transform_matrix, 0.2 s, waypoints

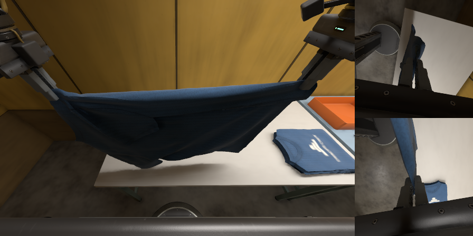R 384 -309 1351, 0 0 -100, 100 1 0, 6. L 375 314 1325, 0 0 -100, 100 1 0, 7. Base. Head 0 48. Camera 129 0 1507, 67 0 -74, 0 -100 0
right matrix: -0.010 1.000 -0.002 0.384 1.000 0.010 -0.001 -0.309 -0.001 -0.002 -1.000 1.351; gripper: 0.006
left matrix: -0.014 1.000 0.003 0.375 1.000 0.014 -0.002 0.314 -0.002 0.003 -1.000 1.325; gripper: 0.007
base: 0.000 0.000 0.000
head: -0.001 0.839

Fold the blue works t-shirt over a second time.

right matrix: -0.010 1.000 -0.002 0.384 1.000 0.010 -0.002 -0.309 -0.002 -0.002 -1.000 1.351; gripper: 0.007
left matrix: -0.014 1.000 0.003 0.374 1.000 0.014 -0.001 0.314 -0.001 0.003 -1.000 1.326
